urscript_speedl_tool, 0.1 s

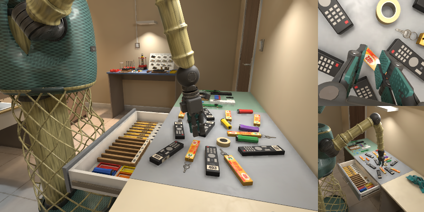R 153 339 717, 21 98 3, 16 0 -99, 28. Base. Camera 1214, 0 31 95, 100 1 0

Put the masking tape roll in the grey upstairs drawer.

speedl(in_tool([0.253, 0.026, 0.060, 0.07, 0.12, -0.26]), a=5)
rq_move(192)
set_base([0.000, 0.000, 0.00])
